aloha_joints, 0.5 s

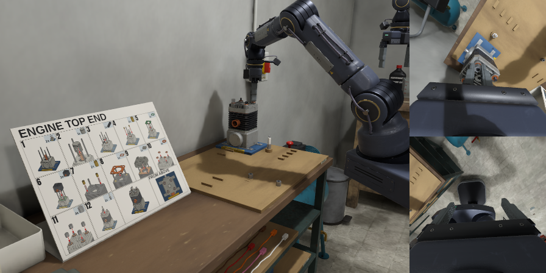R joints -14 5 20 99 -18 88 36, 340 -125 1210, 0 0 -100, 0 -100 0, 110. L joints 23 35 20 69 -33 78 -109, 544 363 1071, 0 1 -100, -94 35 1, 13. Torso joints 576. Base. Camera -724 959 1298, 92 -28 -27, -29 -96 0
[0.398, 0.607, 0.358, 1.205, -0.571, 1.359, -1.908, 0.12, -0.244, 0.085, 0.344, 1.733, -0.317, 1.533, 0.636, 1.00, 0.576, 0.000, 0.000, 0.000]

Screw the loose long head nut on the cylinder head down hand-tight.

[0.467, 0.623, 0.482, 1.206, -0.642, 1.386, -2.627, 0.26, -0.245, 0.084, 0.344, 1.734, -0.317, 1.532, 0.636, 1.00, 0.576, 0.000, 0.000, 0.000]
